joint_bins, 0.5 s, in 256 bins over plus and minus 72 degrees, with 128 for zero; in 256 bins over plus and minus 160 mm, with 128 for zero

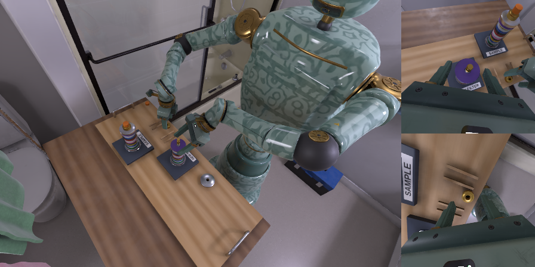R joints 39 55 -50 109 95 -109 -47, 405 -309 892, 0 0 -100, -83 -56 0, 60. L joints 94 -1 -111 95 60 -72 -72, 480 -127 993, 60 -31 -74, -49 -87 -2, 73. Torso joints 389. Base. Camera 734 177 1597, -46 -38 -80, -74 67 11

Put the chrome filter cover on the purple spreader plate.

128 128 128 128 128 128 128 140 129 135 126 142 125 122 137 170 128 128 128 128
